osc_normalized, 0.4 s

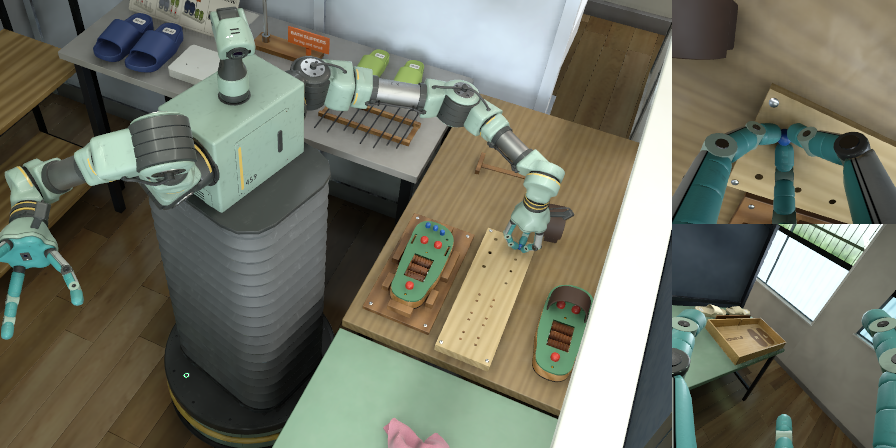R 206 -621 1342, 77 -63 -7, -64 -77 -1, 142, tips 0 -82 147, 71 41 147, -71 41 147. L 584 426 856, 0 0 -100, 94 -33 0, 8, tips 0 12 146, 10 -6 146, -11 -6 146. Base. Camera 964 -829 2268, -41 52 -75, 76 65 4

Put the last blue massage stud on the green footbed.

[0.002, 0.002, 0.001, 0.000, 0.000, 0.000, -1.00, 0.000, 0.000, 0.000, 0.000, 0.000, 0.000, 0.000, 0.000, 0.000, -0.003, 0.000, 0.162, 0.008, -0.015, -0.001, 1.00, 0.000, 0.000, 0.000, 0.000, 0.000, 0.000, 0.000, 0.000, 0.000, 0.000, 0.000, 0.000]
